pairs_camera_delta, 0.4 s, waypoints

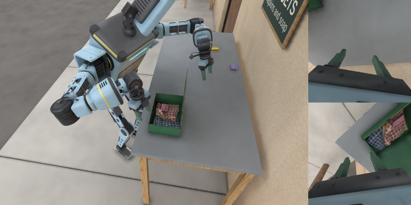R -50 57 1024, 20 70 68, 57 -65 51, 60. L 342 -178 1309, 25 79 56, 57 -59 57, 79. Base. Camera 973, 0 -70 -71

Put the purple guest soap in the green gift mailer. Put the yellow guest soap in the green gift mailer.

R: position x=+1 y=-1 z=+1 rotation rx=-0.1 ry=+0.0 rz=+0.0 | L: position x=+1 y=-1 z=+1 rotation rx=-0.1 ry=+0.0 rz=+0.0 | base forward=-15 left=+37 turn_left=+2.3
